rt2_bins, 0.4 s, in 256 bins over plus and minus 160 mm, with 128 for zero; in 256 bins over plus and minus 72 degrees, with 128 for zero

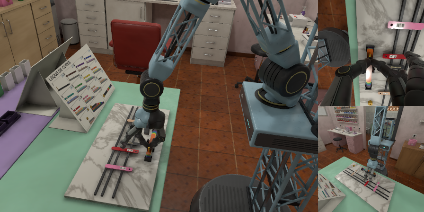R 543 185 75, 0 0 -100, 100 -1 0, 0, tips 0 -12 175, 30 99 174, 0 7 178, -30 99 174. Camera 421 944 778, 10 -82 -56, -99 -15 5

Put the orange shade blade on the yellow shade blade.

0 128 128 128 128 128 128 234 128 117 131 128 140 119 128 146 134 128 142 118
